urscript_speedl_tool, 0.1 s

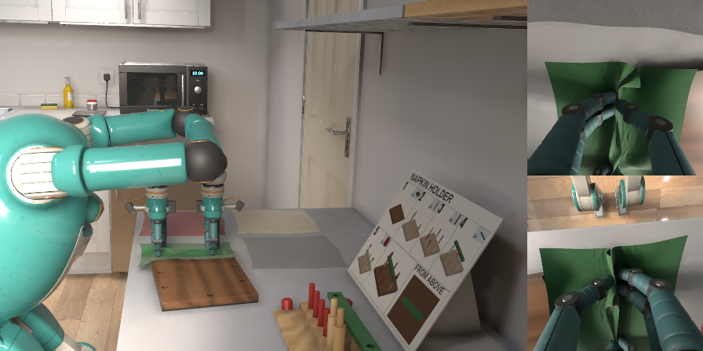R -262 542 1488, 1 100 1, -14 -1 99, 0, tips 0 -9 145, 12 8 146, -12 5 147. L -122 541 1506, 0 100 0, 14 0 -99, 0, tips 0 9 146, 12 -6 148, -12 -8 148. Base. Camera 559, 1 22 98, 100 -3 0

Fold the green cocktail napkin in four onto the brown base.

speedl(in_tool([0.000, 0.000, 0.000, 0.00, 0.00, 0.00]), a=5) # right
rq_move(255) # right
set_thumb([0.000, 0.000, 0.000]) # right
set_index([0.000, -0.014, 0.001]) # right
set_middle([0.000, 0.000, 0.000]) # right
speedl(in_tool([0.000, 0.000, 0.000, 0.00, 0.00, 0.00]), a=5) # left
rq_move(255) # left
set_thumb([0.000, -0.082, -0.033]) # left
set_index([0.000, 0.042, -0.024]) # left
set_middle([0.000, 0.064, -0.025]) # left
set_base([0.000, 0.000, 0.00])
